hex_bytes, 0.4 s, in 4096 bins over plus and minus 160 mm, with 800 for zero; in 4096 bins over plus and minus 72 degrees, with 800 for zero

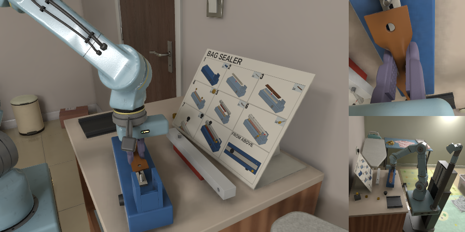R -96 315 493, -1 100 0, -94 -1 -34, 11. Base. Camera 398, -1 40 92, 100 2 0

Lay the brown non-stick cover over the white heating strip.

8237FF80F800800800E5F800800800
